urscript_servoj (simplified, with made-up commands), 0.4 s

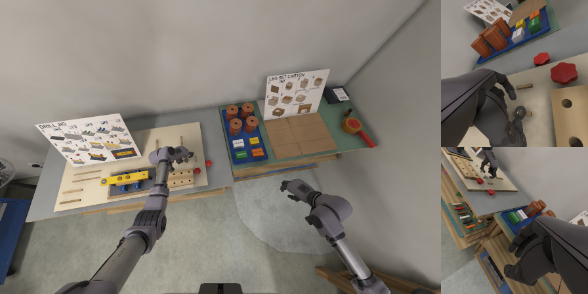R joints -34 41 129 41 -52 -14, 310 -320 188, 0 0 -100, 82 57 0, 22, tips 15 29 124, 22 66 126, 5 65 125, -11 40 66, -27 38 60. L joints 20 4 61 37 -60 -63, 533 219 40, 0 0 -100, -64 76 0, 21, tips 15 -21 108, 23 -71 110, 5 -44 74, -11 -40 66, -27 -38 59. Torso joints 638. Base. Head 0 66. Camera 220 0 928, 41 0 -91, 0 -100 0
right: servoj([-0.5873, 0.7089, 2.2568, 0.7130, -0.9112, -0.2357])
right: rq_move(197)
right: set_thumb([0.015, 0.029, 0.124])
right: set_index([0.022, 0.066, 0.126])
right: set_middle([0.005, 0.065, 0.125])
right: set_ring([-0.011, 0.040, 0.066])
right: set_little([-0.027, 0.038, 0.060])
left: servoj([0.3430, 0.0659, 1.0681, 0.6399, -1.0533, -1.1024])
left: rq_move(199)
left: set_thumb([0.015, -0.021, 0.108])
left: set_index([0.023, -0.071, 0.110])
left: set_middle([0.005, -0.044, 0.074])
left: set_ring([-0.011, -0.040, 0.066])
left: set_little([-0.027, -0.038, 0.059])
set_torso([0.638])
set_base([0.000, 0.000, 0.0000])
set_head([0.0002, 1.1492])

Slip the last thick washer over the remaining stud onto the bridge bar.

right: rq_move(198)
right: set_index([0.023, 0.067, 0.125])
right: set_little([-0.027, 0.037, 0.059])
left: servoj([0.3680, 0.0646, 0.9838, 0.6598, -1.0045, -1.1458])
left: set_thumb([0.015, -0.022, 0.108])
